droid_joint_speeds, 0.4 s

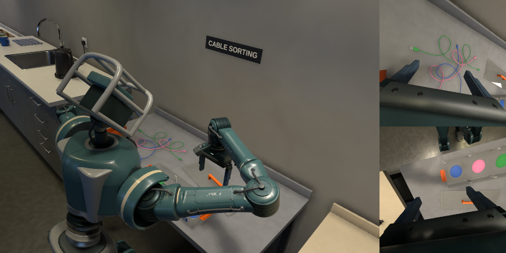R joints 114 54 -91 120 -69 98 -113, 363 -204 258, 0 0 -100, 0 100 0, 110. L joints 47 74 -36 71 -81 69 -8, 530 533 153, 53 -29 -80, -2 -95 33, 110. Torso joints 361. Base. Camera -323 -706 917, 64 60 -48, 71 -70 7

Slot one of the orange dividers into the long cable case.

[0.00, 0.00, 0.00, 0.00, 0.00, 0.00, 0.00, 0.00, 0.04, -0.06, 0.04, -0.10, -0.62, 0.44, 0.11, 0.00, 0.000, 0.000, 0.000, 0.000]
